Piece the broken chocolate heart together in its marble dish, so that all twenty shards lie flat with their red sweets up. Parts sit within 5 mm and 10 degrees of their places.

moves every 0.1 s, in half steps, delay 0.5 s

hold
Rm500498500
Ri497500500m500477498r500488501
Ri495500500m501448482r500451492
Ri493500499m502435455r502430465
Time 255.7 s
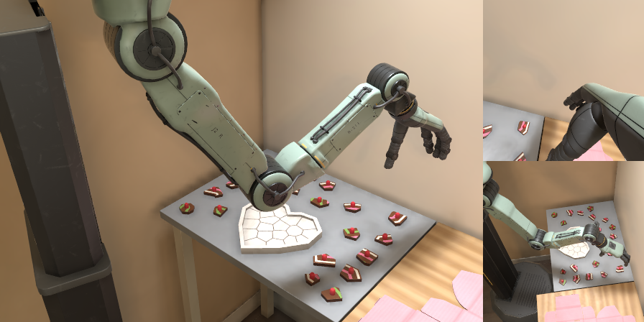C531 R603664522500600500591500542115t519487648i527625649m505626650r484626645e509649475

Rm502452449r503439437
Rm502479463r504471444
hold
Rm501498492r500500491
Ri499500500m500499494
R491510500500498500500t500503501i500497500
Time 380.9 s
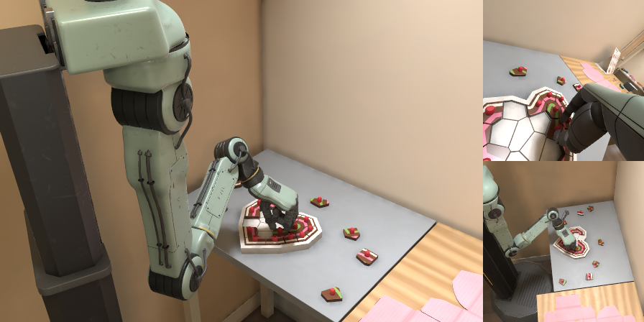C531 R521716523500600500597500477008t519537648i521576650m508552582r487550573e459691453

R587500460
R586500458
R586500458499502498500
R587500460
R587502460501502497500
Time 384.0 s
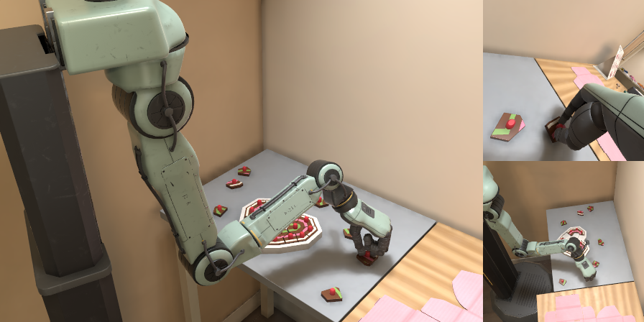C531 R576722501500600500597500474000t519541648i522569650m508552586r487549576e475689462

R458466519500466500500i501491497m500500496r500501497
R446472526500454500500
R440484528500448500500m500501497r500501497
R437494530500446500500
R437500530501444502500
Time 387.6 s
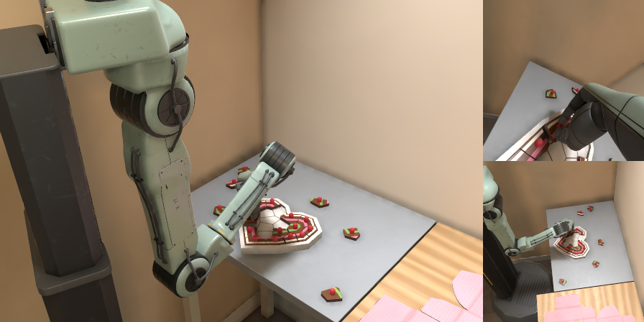C531 R501715537500600500461500592001t520541648i522568650m508554576r487552568e461691455

R500498500
R500496500t500499500
Rt500499500i500501500
R500498500t500497500i499503500
Rt500496500i499505500
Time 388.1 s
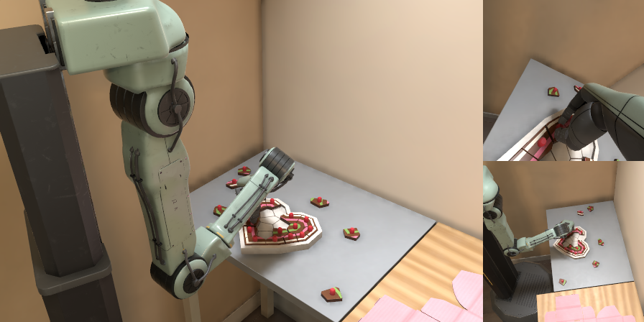C531 R501718538500600500461500592002t520541648i522569650m508554576r487552568e461691454

Rt500497500i499506500m500500502r500498504
Rt500499500m500498508r500497507
R500498500m500499505r500497508
R500484500m500499508r500499507
R499468503500498500500m499501505r500500505
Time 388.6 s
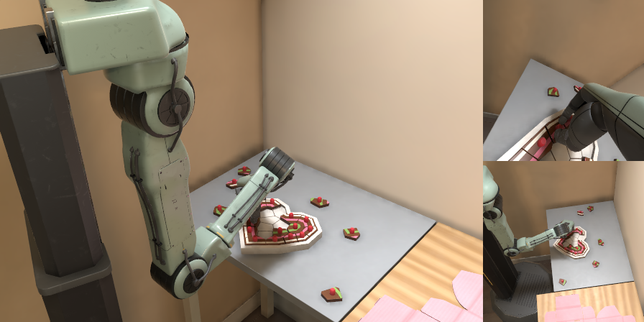C531 R501717538500600500461499592006t519538648i521572650m508554576r487552568e461691455

R499472516500494500500
R499484537500490500500m500500503r500500502
R498492566498482501500m500499503
R497498589500476500500m500500502
R498500600500474500500m500500502
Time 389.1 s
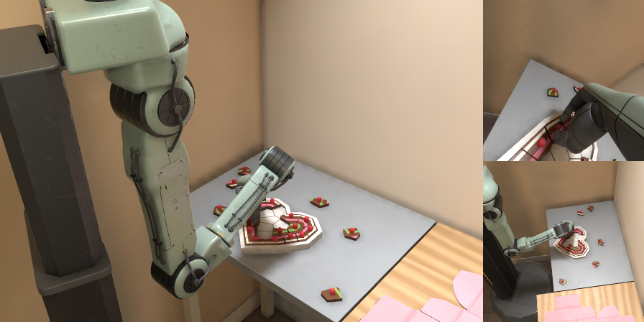C531 R501715538500600500461499592010t519536648i521577650m508553584r487548577e462690456

R496500601500472500500
R495498604503472501500
R495498604503472501500
R496500606502472499500
R497500603502472499500
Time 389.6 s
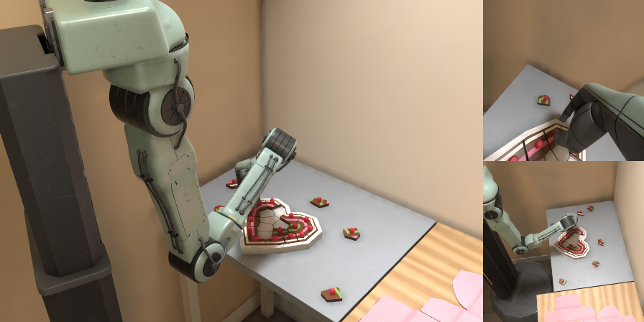C531 R500712554500600500447500585010t519536648i521577650m508553589r487548580e473688472

R497498594503474501500
R497498587503476501500
R497502578502480499500
R499506568502482499500
R500508561503484501500
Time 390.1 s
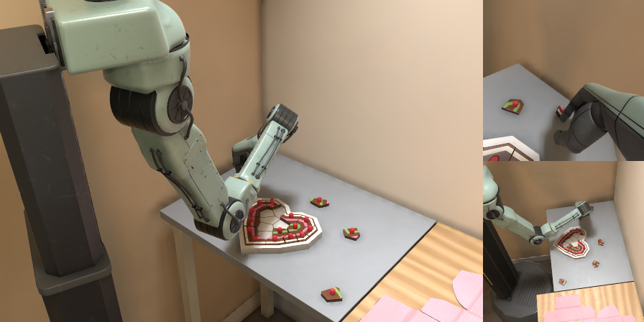C531 R499712580500600499428501569010t519536648i521577650m508553590r487548580e483680493

R499510555503486501500
R500512547502488499500
R499510534502492499500
R499506516502496499500
R500504504
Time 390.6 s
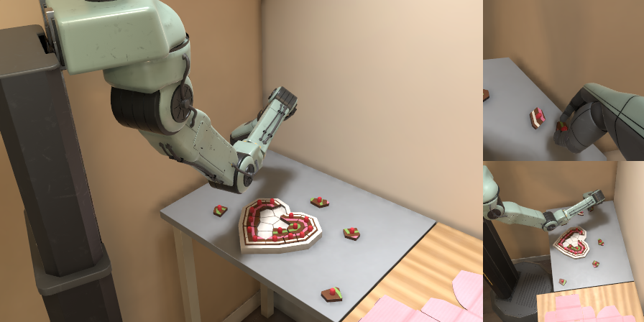C531 R498712604500600499413500550010t519536648i521577650m508553590r487548580e491660519

hold
hold
hold
R497516490
R493532481i500498500
